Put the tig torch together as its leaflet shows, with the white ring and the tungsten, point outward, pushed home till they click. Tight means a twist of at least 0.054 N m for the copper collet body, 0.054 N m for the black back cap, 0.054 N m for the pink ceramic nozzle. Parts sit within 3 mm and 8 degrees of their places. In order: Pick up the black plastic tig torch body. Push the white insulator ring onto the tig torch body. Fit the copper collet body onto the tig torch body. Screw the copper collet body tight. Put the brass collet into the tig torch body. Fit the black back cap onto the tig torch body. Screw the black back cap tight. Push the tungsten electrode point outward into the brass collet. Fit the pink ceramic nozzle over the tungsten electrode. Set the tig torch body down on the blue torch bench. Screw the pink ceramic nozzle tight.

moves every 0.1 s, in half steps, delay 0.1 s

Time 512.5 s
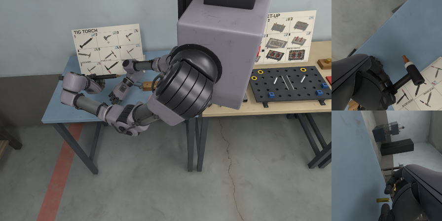C551 R407732455430571493486477404009t515529608i522563610m505543574r489540566l473537560e503658453 L398679451510520598497402520015t516469624i522440625m505440625r488440621l470445609e460652363

Lr499503499
Ri500495500 Lr499503499
Rt500502500i500495500 Lr499503499
Ri500495500 Lr499503499
Rt500502500i500495500 Lr499503499
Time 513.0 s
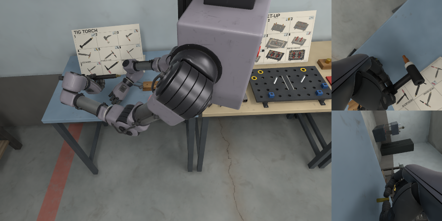C551 R407732454430571493486477404000t516535608i522556610m505543574r489540566l473537560e503658453 L398679451510520598497402520015t516469624i522440625m505440625r488440621l470445609e460652363

Rt500501500 Lr499503499
Rt500501498i500498498m500500499r500500499l500500499 Lr499503499
Rt501504497i500496496m500500497r500500497l500500498 Lr499503499
Rt501506497l500500497 Lm500512494r499503499
Rt501506498i500495498m500500497r500500497 Lr499503499
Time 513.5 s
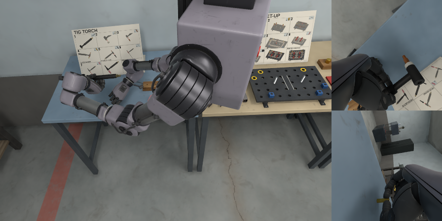C551 R407732454430571493486477404000t515536607i521553608m505543572r489540564l473537558e503658453 L398679451510520598497402520015t516469624i522440625m505440625r488440621l470445609e460652363

Rm500500497r500500497l500500498 Lr499503499
Rt501506498m500500497r500500497l500500498 Lr499503499
Ri499495498m500500497r500500497l500500498 Lr499503499
R499496502m500500497r500500497l500500498 Lr499503499
R499484502 Lr499503499
